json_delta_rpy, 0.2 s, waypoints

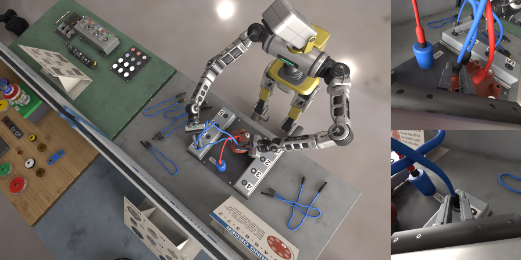R 669 -157 101, 61 62 -49, 72 -70 1, 16. L 546 30 133, 45 -77 -45, -87 -50 -1, 16. Base. Camera 879 304 1539, -17 -34 -92, -64 75 -16

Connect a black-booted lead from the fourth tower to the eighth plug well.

{"right": {"position": {"x": 0.1, "y": 0.1, "z": -23.8}, "rotation": {"roll": -0.7, "pitch": 1.3, "yaw": 0.1}, "grip": 0.00}, "left": {"position": {"x": 0.1, "y": -0.1, "z": -17.7}, "rotation": {"roll": 0.9, "pitch": 1.2, "yaw": 0.0}, "grip": 0.00}, "base": {"forward": 0.2, "left": 0.0, "turn_left": 0.0}}
